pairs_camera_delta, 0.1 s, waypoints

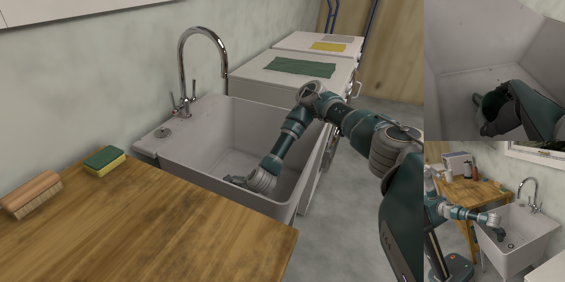R 74 221 967, -27 81 53, -13 -57 81, 74, tips 16 2 126, 21 93 127, 4 90 125, -13 88 122, -28 87 110. Camera 812, -2 -82 -57

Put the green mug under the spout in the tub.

position x=+0 y=+1 z=+0 rotation rx=-0.1 ry=+0.0 rz=+0.0 grip=-20 thumb thumb_x=+1 thumb_y=+41 thumb_z=-5 index index_x=+0 index_y=-21 index_z=+0 middle middle_x=+0 middle_y=-22 middle_z=-4 ring ring_x=+0 ring_y=-1 ring_z=+0 little little_x=+0 little_y=+3 little_z=+0
